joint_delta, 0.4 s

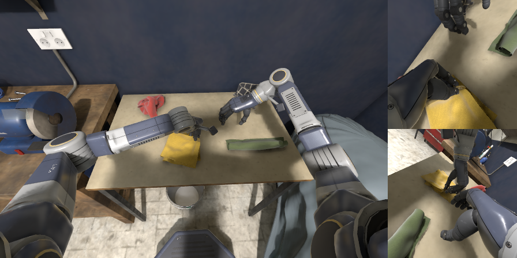R joints 36 64 -52 54 93 -96 -80, 554 -195 908, -1 17 -99, -4 98 17, 69, tips 15 4 125, 21 89 125, 4 89 125, -12 90 122, -28 92 108. L joints 16 67 -88 84 41 -65 50, 531 -39 845, -3 1 -100, -91 41 3, 0, tips 15 -38 126, 22 -52 126, 5 -53 126, -13 -47 121, -27 -49 109. Torso joints 546. Base. Head -3 50. Camera 111 -5 1403, 64 -3 -77, -5 -100 0

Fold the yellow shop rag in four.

R500500500501500500501501t500500500i500501500m500500500r500500500l500500500 L455514516446478460591500t502478492i499511496m500505497r500500500l500500500 B500500500
